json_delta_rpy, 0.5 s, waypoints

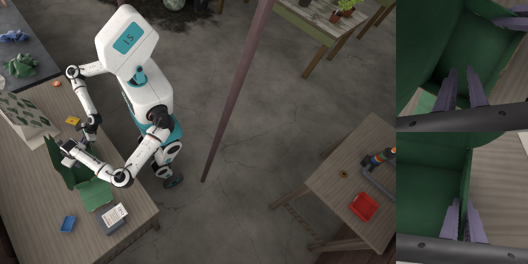R 489 -81 39, 61 1 -79, 1 -100 -1, 11. L 509 75 126, 13 -16 -98, -80 -60 -1, 19. Base. Camera 278 771 1329, -34 -39 -85, -85 52 10

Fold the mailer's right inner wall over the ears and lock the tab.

{"right": {"position": {"x": 1.4, "y": -1.6, "z": -3.1}, "rotation": {"roll": -0.4, "pitch": 0.4, "yaw": 0.0}, "grip": 0.06}, "left": {"position": {"x": 14.8, "y": -84.7, "z": -4.7}, "rotation": {"roll": -10.2, "pitch": 9.2, "yaw": 29.1}, "grip": 0.09}}
